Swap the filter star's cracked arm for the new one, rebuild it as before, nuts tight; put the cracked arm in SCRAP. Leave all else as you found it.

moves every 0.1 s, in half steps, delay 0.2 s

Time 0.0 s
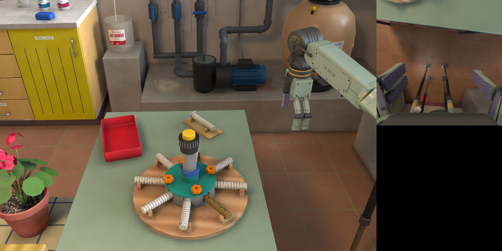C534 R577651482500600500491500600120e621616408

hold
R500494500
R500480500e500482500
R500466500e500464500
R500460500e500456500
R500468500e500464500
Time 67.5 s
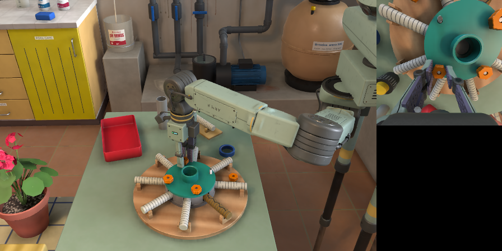C534 R493671460500600500462500407026e565617407

R500500500500380500500e497510497
R500500500500382500500e498502499
R500500500500382500500e499496502
R500500500500382500500e500500500
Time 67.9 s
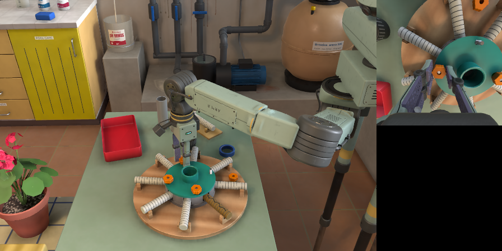C534 R493671461500600500549500413026e565617406

R498500499500380500500e501494502
R498500499500380500500e498504499
R498500499500378500500
R500500500500388500510
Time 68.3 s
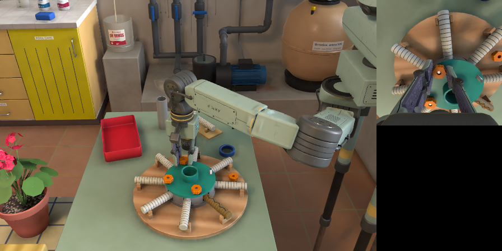C534 R493671461500600500599500483026e566616407

R500500500500432500508
R500500500500474500500e499498502
hold
R500500500500508500500
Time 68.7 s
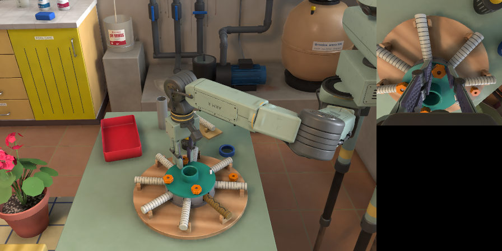C534 R493671461500600500584500555034e567613408

R500498500500550500500
R500500500500596500500
R500502500500616500500
R500500500500620500500
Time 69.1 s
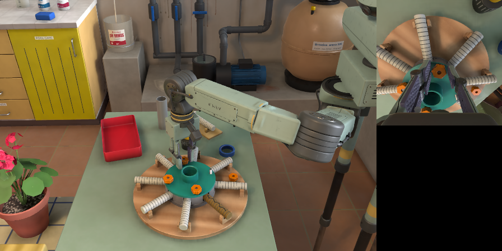C534 R493670461500600500590500543034e566615407

R500500500500618500500
R500500500500620500500
R500500500500622500500e487536496
R500500500498622499500e494516498
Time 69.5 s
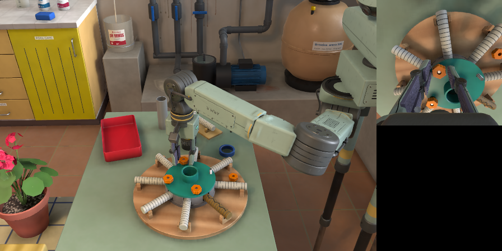C534 R493671461500600500591500458034e564622405

R500502500500620500500e500500500
R500500500500620500500
R500500500500620500500e500498500
R499500502500620500500e502494501
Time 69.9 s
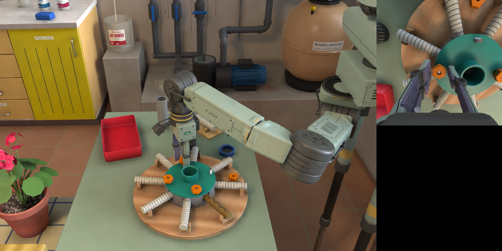C534 R493671461500600500523500403034e563626405

R500500500500618500500
R500500500500620500500e502500499
R498500499500620500500e502494501
R500498500500618500500e500500500
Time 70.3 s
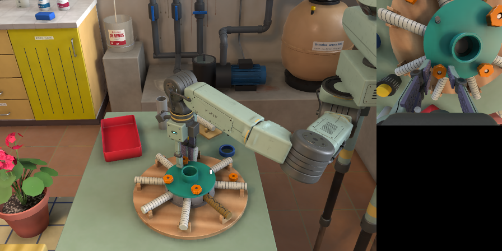C534 R493671461500600500438500421034e562627405

R500500500500620500500e502496501
R500500500500620500500
R500500500500618500500e501504498
R500500500500620500500e502494501
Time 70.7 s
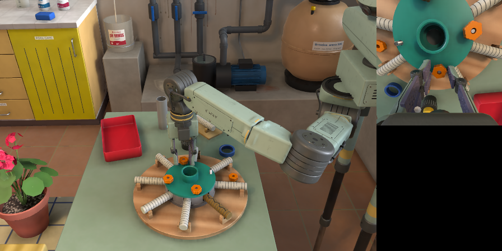C534 R493671461500600500400500500034e562626405

R500500500500618500500
R500500500500618500500e500500500
R500502500500620500500e502492501
R500500500500618500500
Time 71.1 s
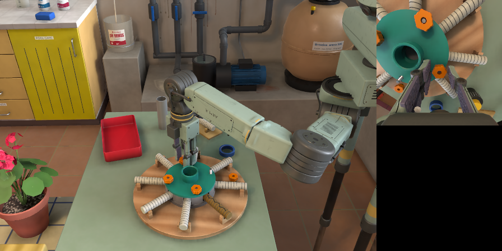C534 R493670461500600500437500578034e562627405

R500500500500618500500
R500500500500610500489
R500500500500570500500
R500500500500526500500
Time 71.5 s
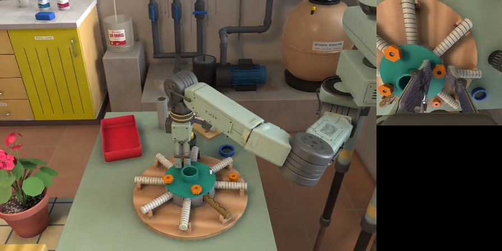C534 R493671461500600500522500598034e562629405

hold
hold
hold
R500500500498500499496
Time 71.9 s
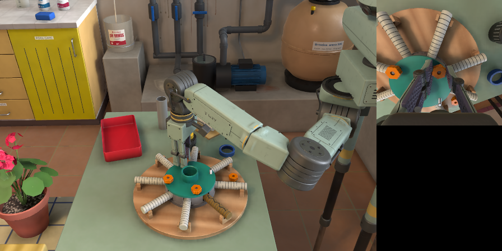C534 R493671461500600500551500586027e561631405

hold
hold
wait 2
R500500500500450500500
R500500500500400500500
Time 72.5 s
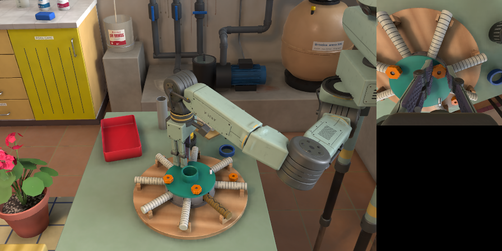C534 R493671461500600500551500586027e561631405

R501500498500380500500
R500500500500382500500
R500500500500382500500e511464505
R500500500500380500500
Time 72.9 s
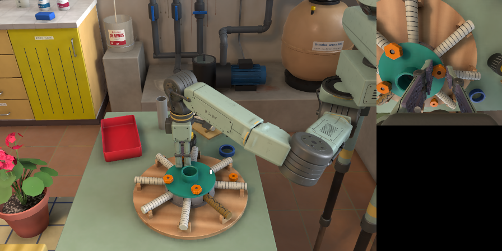C534 R493671461500600500494500600027e562627405

R500500500500382500500
R500500500500380500500
R500500500500380500500e507478504
R500500500500382500500e502494501
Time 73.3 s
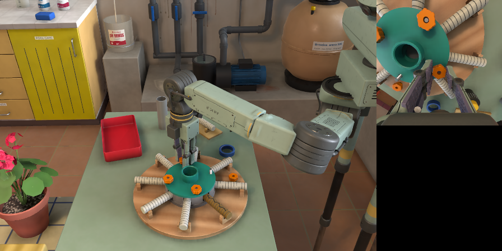C534 R493671461500600500418500558027e564620406

R500500500500380500500
R500500500500380500500e500502500
R500500500500380500500e500502500
R500500500500380500500e499508498
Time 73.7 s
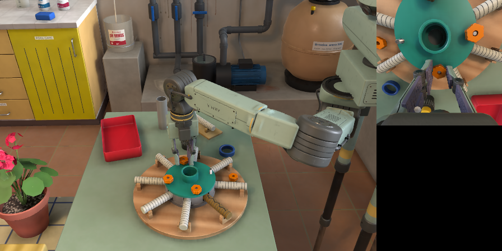C534 R493670460500600500404500473027e566616407

R500500500500380500500
R500500500500380500500e498504499
R500500500500380500500e498502499
R500500500500380500500e498502499
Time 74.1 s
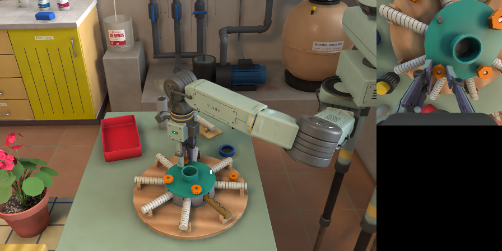C534 R493670461500600500462500408027e566616407

R500500500500380500500e500500500
R500500500500380500500e498506499
R500500500500380500500e498502501
R500500500500380500500e502496501
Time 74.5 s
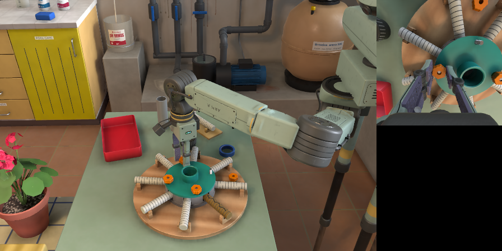C534 R493670461500600500549500413027e565616407

R500500500500380500500e500500500
R500500500500382500500
R500500500500380500500e509474507
R500500500500390500510
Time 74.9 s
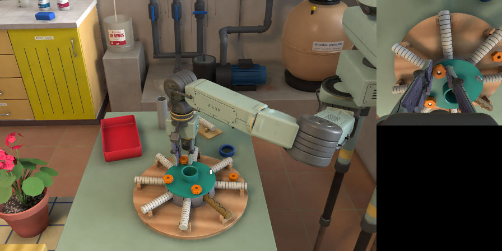C534 R493670461500600500599500484027e565617407

R500500500500432500507
R501500498500474500500
hold
R500500500500508500500
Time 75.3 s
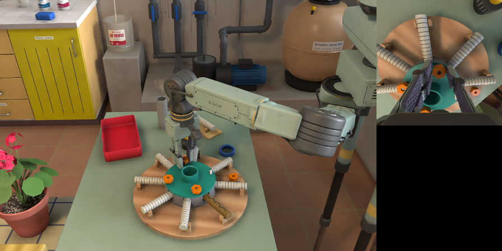C534 R493670461500600500584500555032e567611408

R499500502500550500500
R499500502500596500500
R500500500500616500500
R500500500500618500500
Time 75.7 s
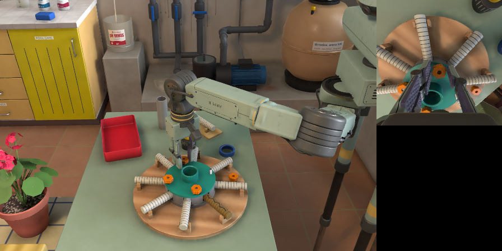C534 R493670461500600500590500543034e567612408

R500500500498620499500e486540492
R500502500498620499500
R500502500500620500500
R500500500500618500500
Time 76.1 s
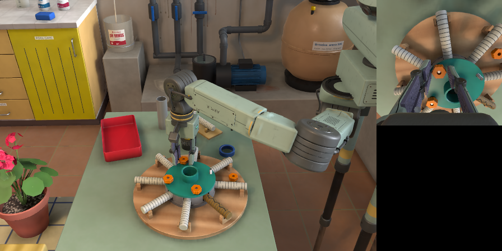C534 R493670461500600500591500458034e564620406

R500500500500620500500e497518497
R500500500500620500500e500500500
R500498500500618500500
R500498500500618500500e500500500
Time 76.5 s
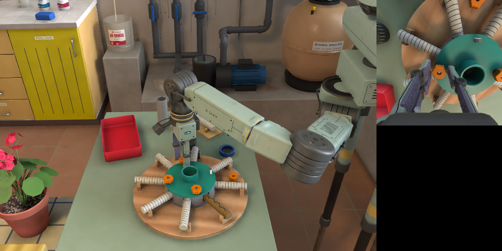C534 R493670461500600500522500403034e562626405

R498502499500618500500e502496501
R500502500500620500500
R500500500500618500500e502494501
R500500500500618500500
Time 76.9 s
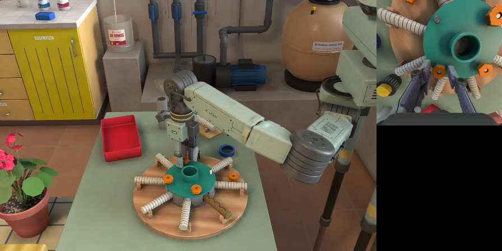C534 R493670461500600500438500422034e562626405

R500498500500620500500e498506499
R500500500500620500500e502494501
R500500500500620500500
R500500500500618500500e502496501
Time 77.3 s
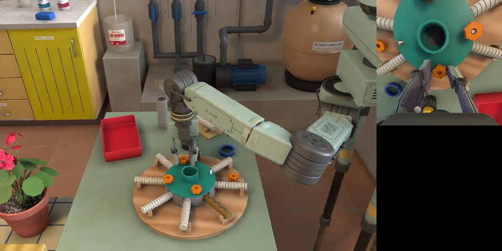C534 R493670461500600500400500500034e562627405

R500502500500620500500e504490501
R500500500500618500500
R500498500500620500500e498500501
R498500499500618500500e502494501
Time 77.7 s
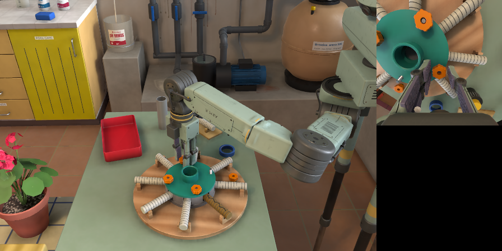C534 R493671461500600500437500578034e563625405

R500500500500620500500
R502500501500612500490
R500500500500570500500
R500500500500524500500
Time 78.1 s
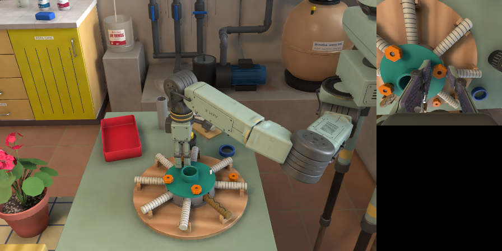C534 R493670461500600500522500598034e562627405

hold
R500500500500500500500
hold
R500500500500500500496
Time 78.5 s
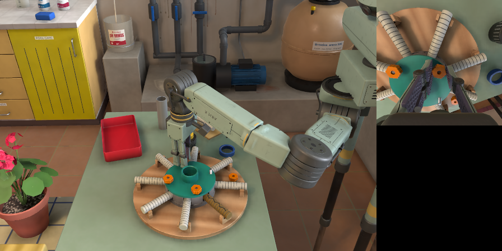C534 R493670461500600500551500586027e562629405

hold
hold
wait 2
R500500500500450500500
R500500500500400500500
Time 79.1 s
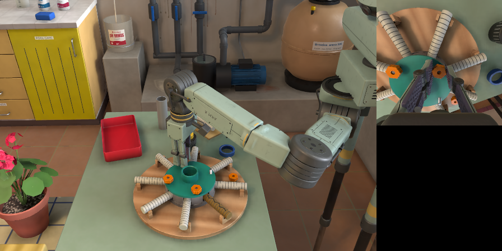C534 R493670461500600500551500586026e562629405

R500500500500382500500
R500500500500380500500
R500500500500384500500
R500500500500380500500e512460508
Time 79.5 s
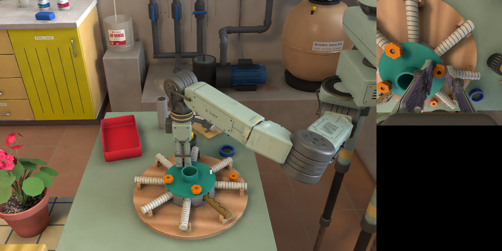C534 R493670461500600500494500600026e563625405

R500500500500380500500
R500500500500380500500e505480505
R500500500500380500500e499496502
R500500500500380500500e502496501
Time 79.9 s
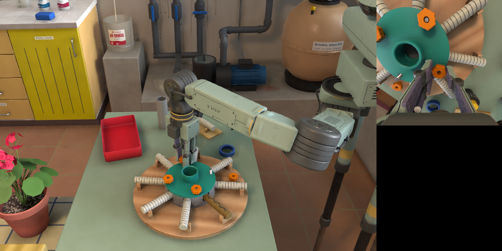C534 R493670461500600500419500558026e565617406

R500500500500384500500e500500500
R500500500500380500500
R500500500500380500500e501504498
R500500500500382500500
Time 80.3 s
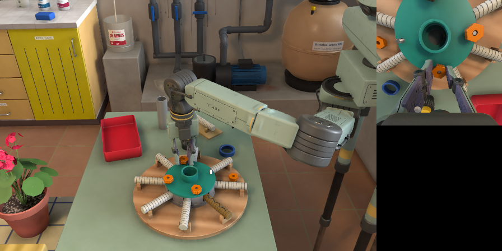C534 R493670461500600500404500472026e565617407

R500500500500380500500e499506498
R500500500500382500500e501502498
R500500500500378500500e499506498
R500500500500378500500e501502498
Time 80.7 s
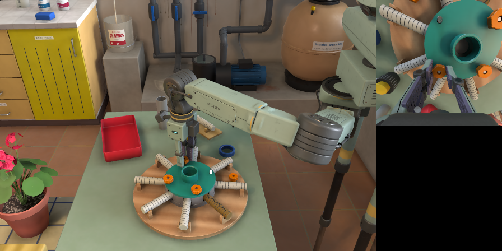C534 R493670461500600500461500408026e565616407

R500500500500382500500e500500500
R500500500500382500500e502500499
R500500500500382500500e501504498
R500500500500378500500e501504498
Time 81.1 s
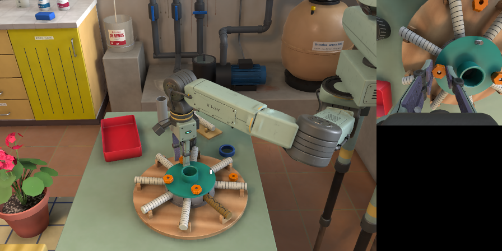C534 R493670461500600500550500413026e565616407

R500500500500382500500e502496501
R500500500500380500500e500500500
R500500500500382500500e502496501
R500500500500390500510
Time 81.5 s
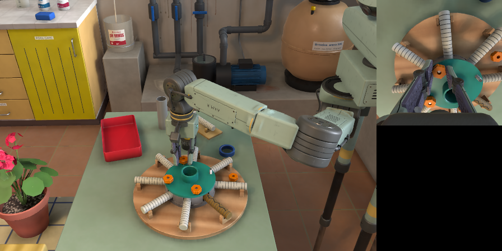C534 R493670461500600500599500484026e565616407

R500500500500430500507
R500500500500476500500
hold
R500500500500508500500
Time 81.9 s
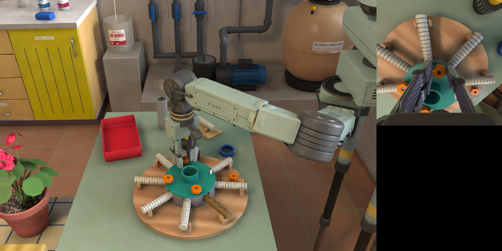C534 R493670461500600500584500555033e566614407

R500500500500550500500
R500500500500596500500
R500500500500616500500
R500500500499616502500
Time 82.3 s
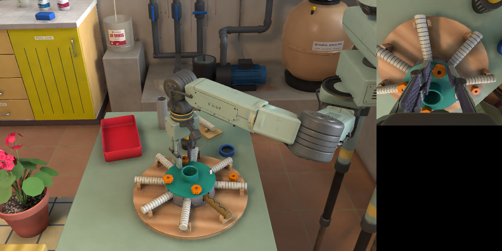C534 R493670461500600500590500543034e566615407

R500500500500620500500e488540492
R500500500498622499500
R499502502500618500500
R499500502500618500500e496510499
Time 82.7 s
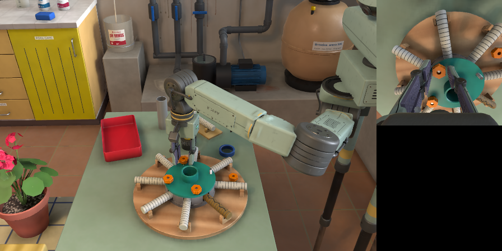C534 R493670460500600500590500457034e564623405

R500500500500618500500e499496502
R500500500500620500500
R500500500500618500500e502494501
R500500500500620500500
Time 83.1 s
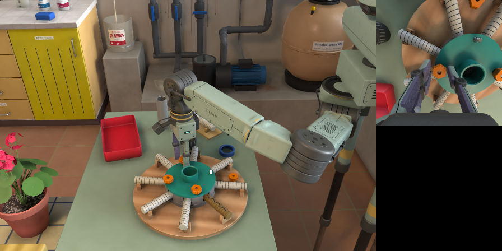C534 R493670461500600500523500403034e562626405

R501500498500618500500e498508499
R500500500500620500500e502496501
R500500500500618500500
R500500500500620500500e502498499
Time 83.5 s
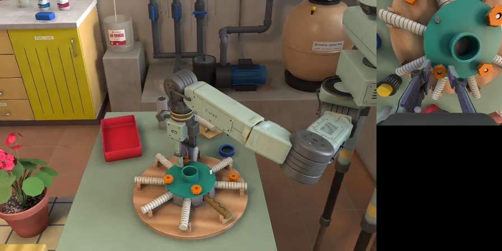C534 R493670461500600500438500422034e562627405

R498502499500618500500e504490501
R500500500500620500500
R500498500500620500500e500500500
R500500500500616500500e502494501
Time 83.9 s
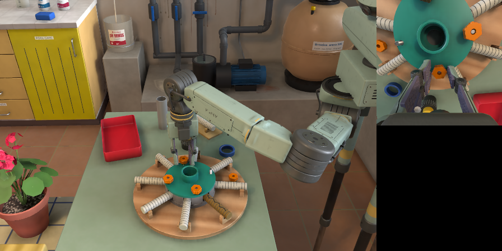C534 R493670460500600500400500499034e563625405

R500500500500620500500
R500500500500620500500e502494501
R500500500500618500500
R500500500500620500500
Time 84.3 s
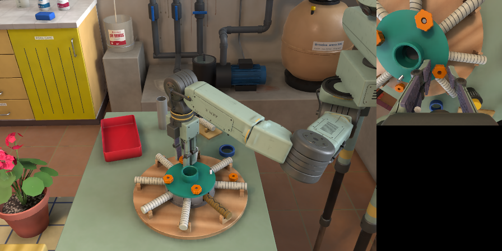C534 R493670461500600500438500578034e562627405

R499502502500620500500
R500500500500608500488
R500498500500568500500
R500500500498524499500
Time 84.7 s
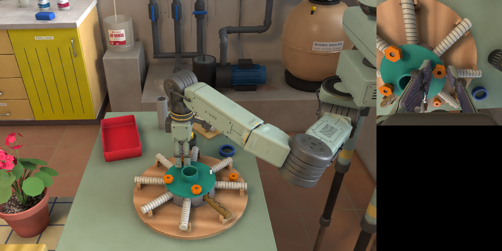C534 R493670461500600500523500597034e561629405

hold
R500500500500500500500
R500500500500500500493
hold
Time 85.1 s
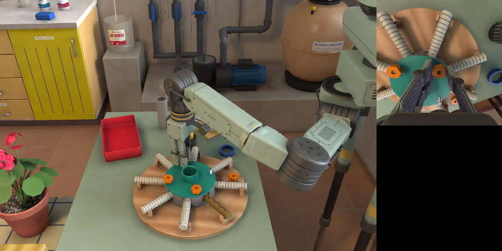C534 R493670461500600500551500586027e561631405

hold
R500500500500450500500
R500500500500400500500
R500500500500380500500e512466501
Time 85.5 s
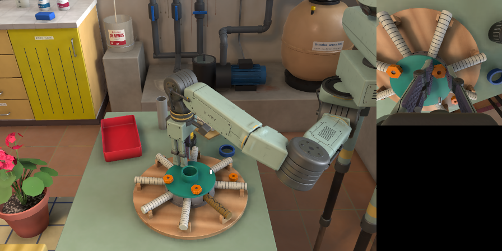C534 R493670461500600500551500586026e561631405

R500500500500382500500
R500500500500380500500
R500500500500382500500
R500500500500380500500
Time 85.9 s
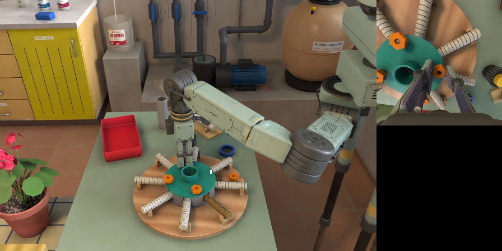C534 R493670461500600500472500596026e563625405

R500500500500382500500
R500498500500382500500
R500498500500380500500e506488502
R500498500500380500500e502496501
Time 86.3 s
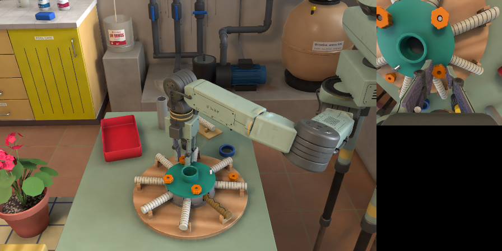C534 R493670461500600500408500539026e565618406

R500498500500380500500e499506498
R500498500500382500500
R500498500500382500500e500502500
R500498500500382500500e500500500
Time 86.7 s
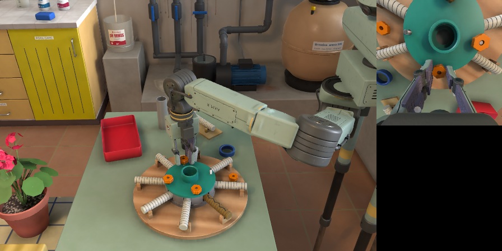C534 R493670461500600500413500451026e565617407

R500498500500382500500e500500500
R500498500500380500500e500498500
R500498500500382500500e498504499
R500498500500380500500e500500500
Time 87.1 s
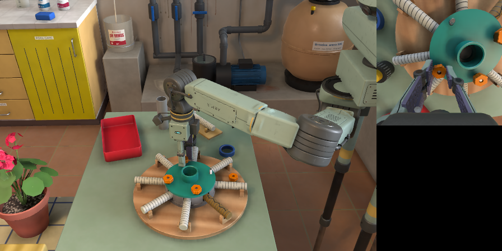C534 R493670461500600500484500401026e565616407

R500498500500380500500e501494502
R500496500500378500500e500500500
R500496500500382500500
R500498500500382500500e498500501
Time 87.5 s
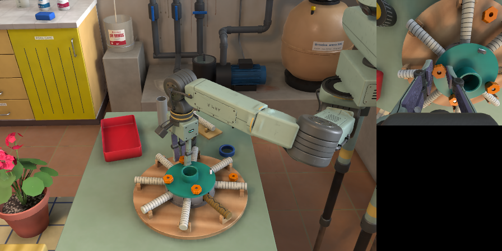C534 R493670461500600500567500426026e566616407

R500500500500380500500e500500500
R500502500500380500500
R500500500500386500500
R500498500500432500500
